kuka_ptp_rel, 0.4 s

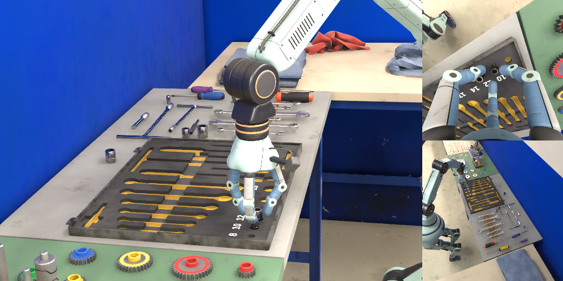R joints -55 38 84 -11 52 23, 307 474 847, 0 0 -100, 78 62 0, 29, tips 0 -23 146, 20 11 146, -19 11 146. Torso joints 197. Base. Camera -78 1600 1423, 36 -87 -34, -93 -37 -5

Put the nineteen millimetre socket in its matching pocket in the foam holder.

PTP_REL {A1 7.46, A2 -9.74, A3 13.32, A4 0.39, A5 -4.90, A6 -5.96}
GRIP(35.0)
